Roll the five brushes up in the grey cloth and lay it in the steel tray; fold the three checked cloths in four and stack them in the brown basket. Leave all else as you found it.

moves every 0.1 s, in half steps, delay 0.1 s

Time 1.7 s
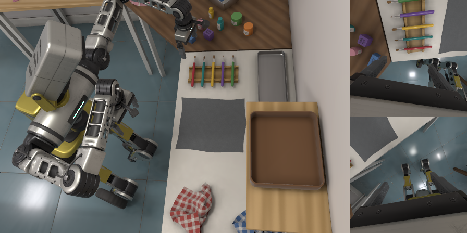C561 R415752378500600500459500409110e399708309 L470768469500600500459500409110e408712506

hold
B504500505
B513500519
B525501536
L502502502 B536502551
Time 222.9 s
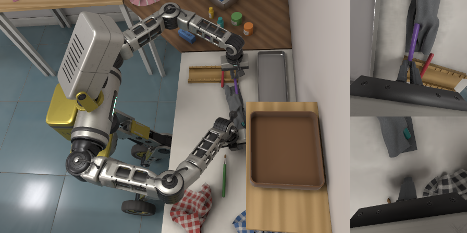C561 R516808367528596502596472500000e458739310 L516799447500600500400500501009e456735485

R498484508
R496476519500500504500
R495476532498500511500
R499478550499502518500
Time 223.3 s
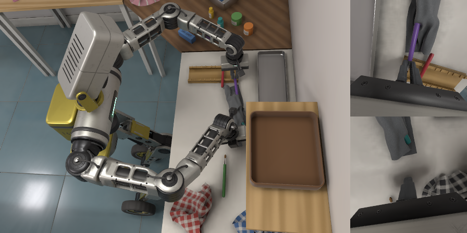C561 R516804371524597502597476500000e459737314 L516799447500600500400500501009e456735485

R500484560499502522500
R499492562497500521500
R500498556498500520500
R502500540498500515500
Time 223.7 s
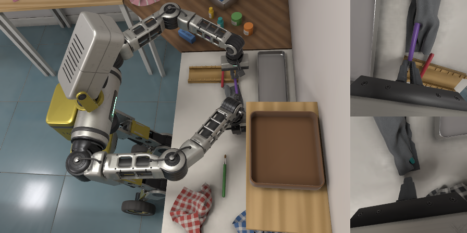C561 R516801384508600500600492500000e460739333 L516799447500600500400500501009e456735485

R499500525498500511500
R500498512
hold
hold
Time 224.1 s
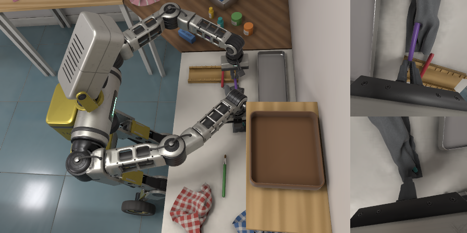C561 R515801387503600499600497500000e459739340 L516799447500600500400500501009e456735485

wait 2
R500502500
R500504500
R500506500
R500508500
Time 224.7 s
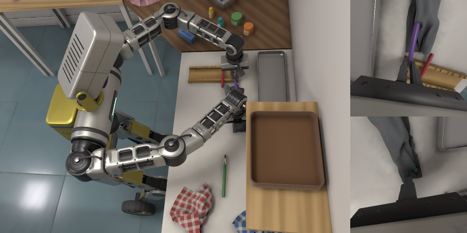C561 R516802387504600500600496500000e459739340 L516799447500600500400500501009e456735485

R500510500
R500510500
R500512500
R498512499
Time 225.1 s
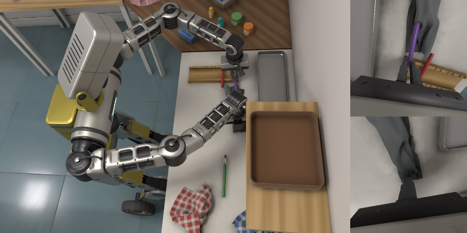C561 R516804387504600500600496500000e459740340 L516799447500600500400500501009e456735485

R498512499
R500510500
R502510501
R500512500
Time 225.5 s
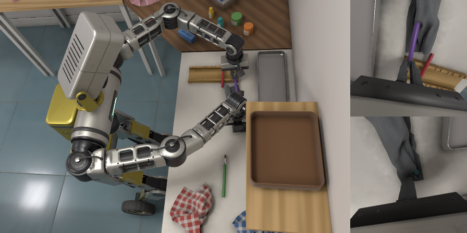C561 R515806387504600500600496500000e459742341 L516799447500600500400500501009e456735485

R500512500
R500510500
R500500500
hold
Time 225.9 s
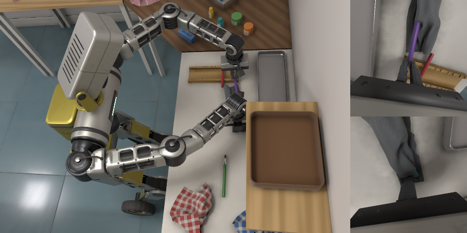C561 R516808387504600500600496500000e459743341 L516799447500600500400500501009e456735485

hold
hold
hold
hold
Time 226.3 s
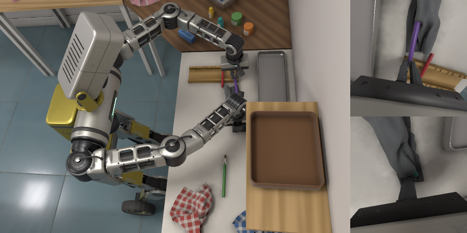C561 R516808387504600500600496500000e459743341 L516799447500600500400500501009e456735485

hold
R500502500
R500504500
R500506500
R500506500
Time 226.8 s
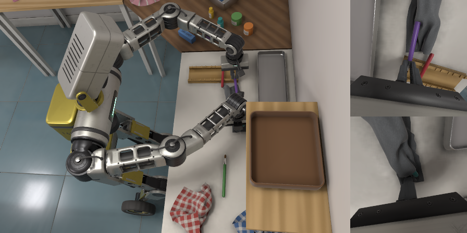C561 R516808387504600500600496500000e459743341 L516799447500600500400500501009e456735485

R500508500
hold
hold
hold
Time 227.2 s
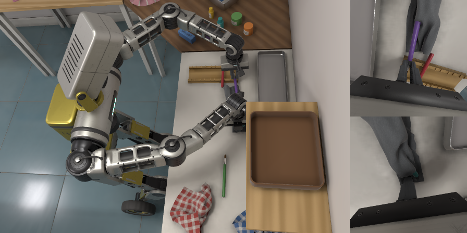C561 R516808387504600500600496500000e459743341 L516799447500600500400500501009e456735485

L501500503
hold
L500500507
L501500510
L503500511
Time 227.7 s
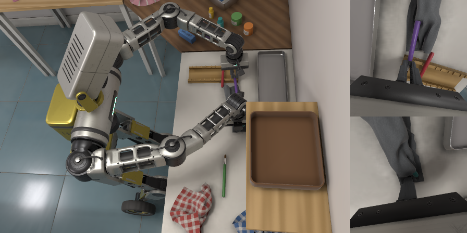C561 R516808387504600500600496500000e459743341 L516799448500600500400500501009e455735485

L501500510
L500500512500502500500
L500500512
L503502511
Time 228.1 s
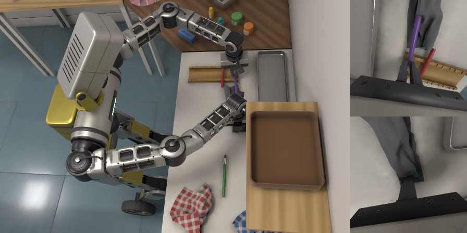C561 R516808387504600500600496500000e459743341 L516799450500600500400500502009e454735486

L503502511
L500500512
L500500512
L502500513
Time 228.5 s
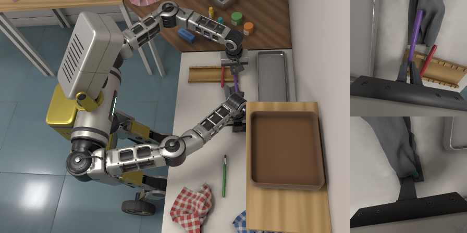C561 R516808387504600500600496500000e459743341 L516799453500600500400500502009e454735487

L503500511
L501500510500502500500
L500500512
L500500512
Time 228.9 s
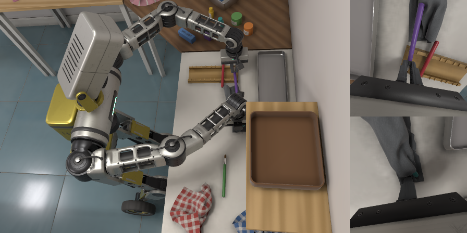C561 R516808387504600500600496500000e459743341 L517799455500600500400500502009e453735488

L502500513
L503500511
L501500510
L500500512
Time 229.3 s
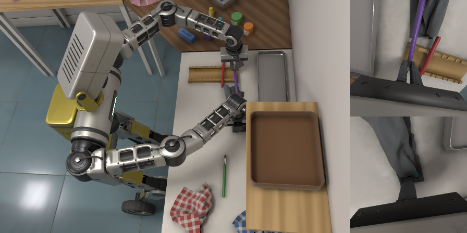C561 R516808387504600500600496500000e459743341 L517799457500600500400500503009e452735489

L500502512
L501502510500502500500
L501500510
L502500513
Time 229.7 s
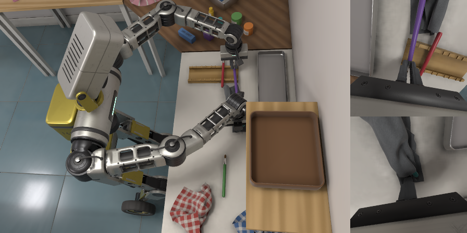C561 R516808387504600500600496500000e459743341 L517799460500600500400500503009e452735490

L502500513
L500500512
L501500510
L501500510502502501500
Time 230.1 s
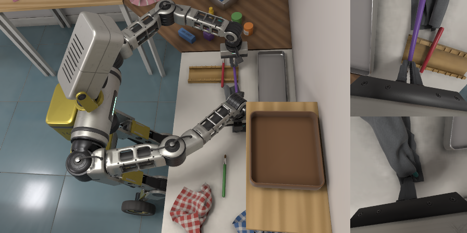C561 R516808387504600500600496500000e459743341 L517799463500600500400500503009e451735491

L502502513
L502500513
L500500512
L501500510
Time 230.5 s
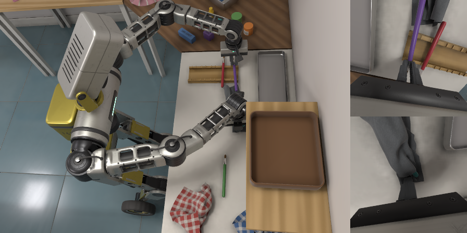C561 R516808387504600500600496500000e459743341 L517799465500600500400500504009e451736491

L502500508
L501502505
L500502504
hold
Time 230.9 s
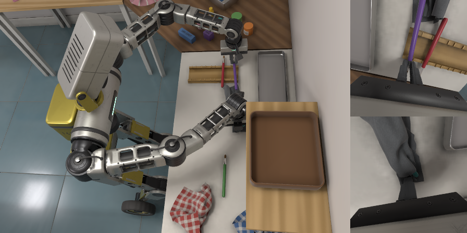C561 R516808387504600500600496500000e459743341 L517799467500600500400500504009e450736491

L502500501
hold
hold
hold
R497506498500502500500
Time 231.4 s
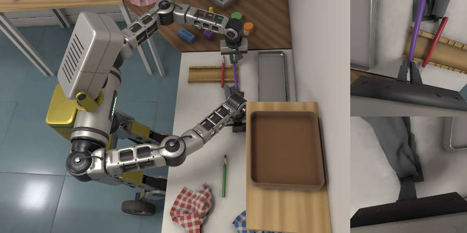C561 R516808387504600500600496500000e459743341 L517799467500600500400500504009e450736491

R495506497
R491506492
R486506487499502502500
R484506484499504502500
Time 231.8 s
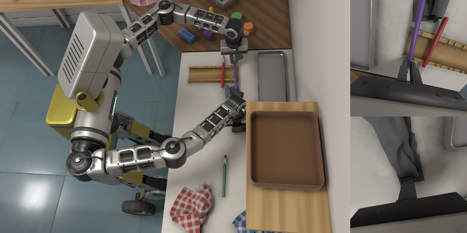C561 R515808386504600500600496499000e459743339 L517799467500600500400500504009e450736491

R482506483
R482506483500504500500
R481506482
R481506482499504502500
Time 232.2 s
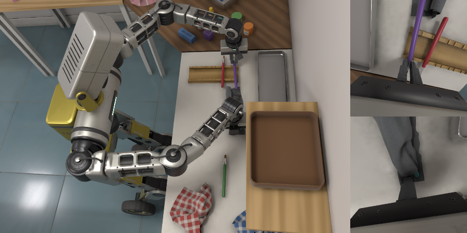C561 R511808383504600500600496496000e460743332 L517799467500600500400500504009e450736491

R482508483
R484508479499502502500
R485506478499502502500
R488506477
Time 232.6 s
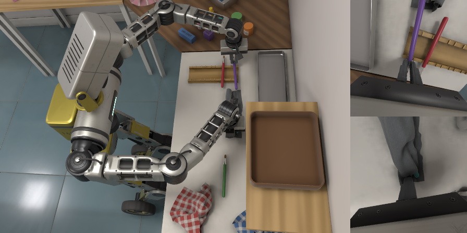C561 R508808380504600500600496494000e460743325 L517799467500600500400500504009e450736491

R491506476499502502500
R492506474499504502500
R492506474
R492506474
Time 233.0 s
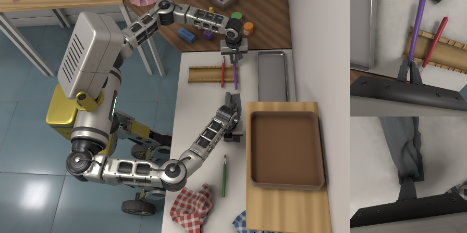C561 R506808376503600501600497492000e459743320 L517799467500600500400500504009e450736491

R492508474497502501500
R493508477
R493506480
R494508483
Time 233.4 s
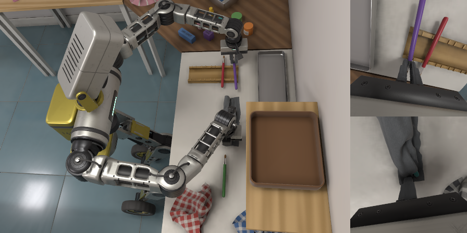C561 R504808371504600500599496491000e459742315 L517799467500600500400500504009e450736491

R495508488500502500500
hold
hold
hold
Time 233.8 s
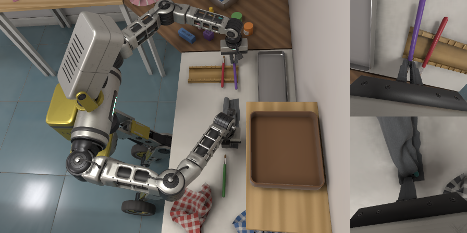C561 R504808369504600501599496490000e458743312 L517799467500600500400500504009e450736491

L500502504497502501500
R499506495 L498502511496506500500
L499504518494508499500
L498508520493510500500
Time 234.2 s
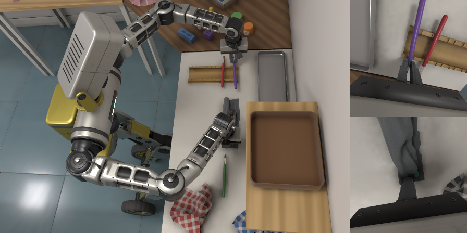C561 R504808369504600501599496490000e458743312 L517799468500600499400500506009e449736492

R499506497 L498514520493508500500
L498516515495506501500
L499516509497504501500
L501514503
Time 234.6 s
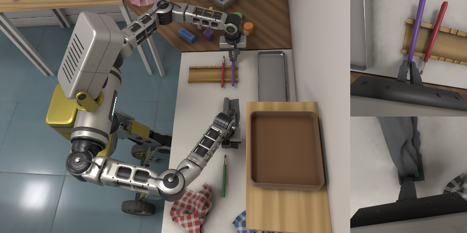C561 R504808369504600501599496490000e458742312 L516801472499600494401500512009e448737494

L500512500
L500508500
hold
hold
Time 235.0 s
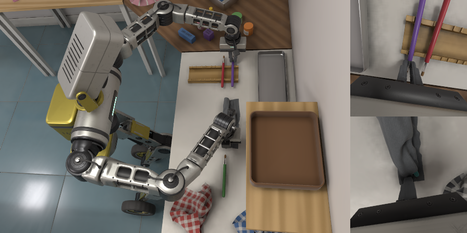C561 R504808369504600501599496490000e458742312 L516804472499600493401500513009e448738493

hold
L500500500499500502511
hold
hold
hold
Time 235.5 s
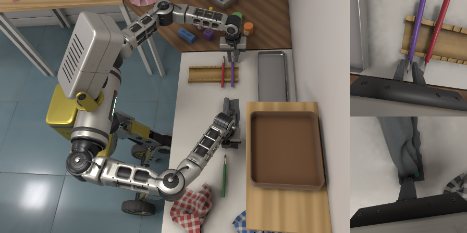C561 R504808369504600501599496490000e458742312 L516804473499600493401499513020e448738493

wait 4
L501494498
L499484497501500498500e501486503
L497478489
L493476477499500497500
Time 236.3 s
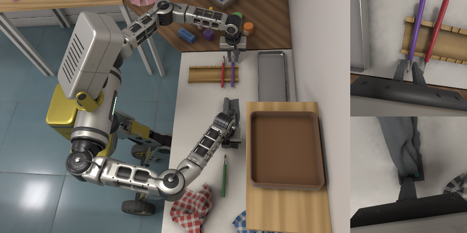C561 R504808369504600501599496490000e458743312 L516802472499600493401500513020e448737494

L487476462500498496500
L483476450502496492500
L478484434502496489500
L474492425502496489500
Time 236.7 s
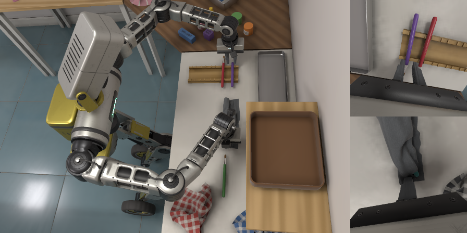C561 R504808369504600501599496490000e458743312 L514797464503600494401504512020e446735495

L473496419501498491500
L472498417502498489500
L470498416502496489500e513492489
L470500416502496489500
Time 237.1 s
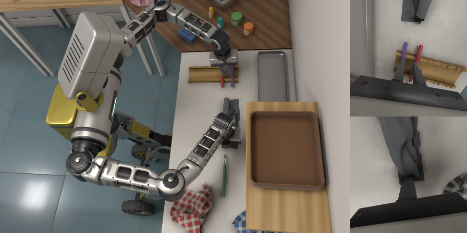C561 R504808369504600501599496490000e458743312 L508796447512599496401512510020e446735495

L474502418501496491500
L473508419501496494497
L475510420501498494497
L478514422
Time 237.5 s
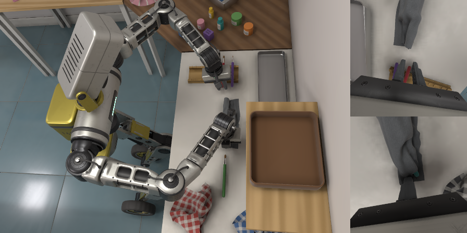C561 R504808369504600501599496490000e458742312 L502796429519598498402519507017e451734490

L483516434
L488514449500500500500e525500466
L493512464
L495508476
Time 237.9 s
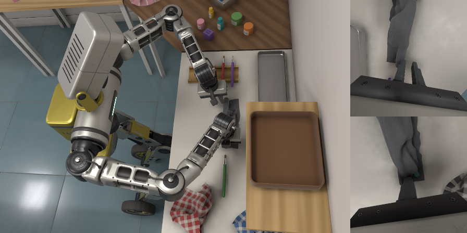C561 R504808369504600501599496490000e458742312 L498799414521598498402521507017e459736480

L497504489
R499508497
hold
R499506497
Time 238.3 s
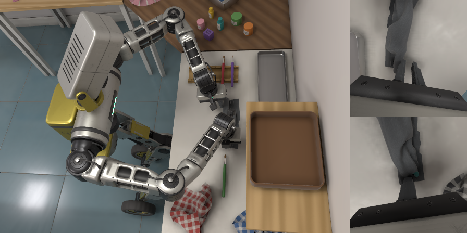C561 R504808369504600501599496490000e458742312 L497800412521598498402521507017e459736479

hold
hold
hold
hold
L502506501501500503500
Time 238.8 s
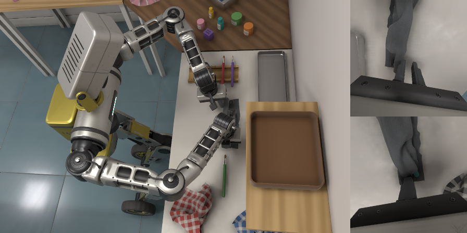C561 R504808369504600501599496490000e458742312 L497800412521598498402521507017e459736479

L502510501500500507500
L501516503502500513500
L501518503502500517500
L501520503502502517500
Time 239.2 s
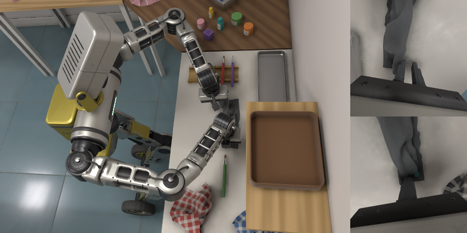C561 R504808369504600501599496490000e458742312 L497803412512599499401512507017e460737477

L503518502503502515500
L506512501501500510500
L510506499500500504500
L512502500
